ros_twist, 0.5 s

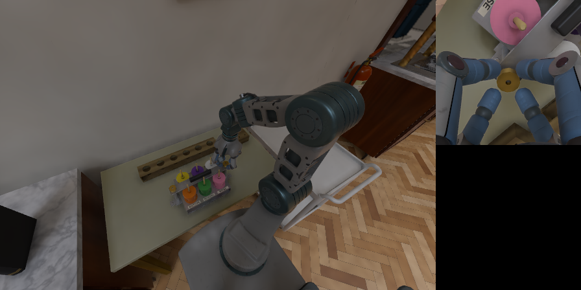R 364 -117 142, 0 6 -100, 100 -7 0, 30, tips 0 -25 158, 25 0 157, 0 25 158, -25 0 158. Base. Camera 8 125 755, 57 -32 -76, -49 -87 0

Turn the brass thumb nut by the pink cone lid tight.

twist: {linear: {x: 0.000, y: 0.000, z: 0.000}, angular: {x: 0.00, y: -0.13, z: 2.20}}
gripper: {position: 0.030}
thumb: {thumb_x: 0.000, thumb_y: 0.000, thumb_z: 0.000}
index: {index_x: 0.000, index_y: 0.000, index_z: 0.000}
middle: {middle_x: 0.000, middle_y: 0.000, middle_z: 0.000}
ring: {ring_x: 0.000, ring_y: 0.000, ring_z: 0.000}
cmd_vel: {linear: {x: 0.000, y: 0.000}, angular: {z: 0.000}}
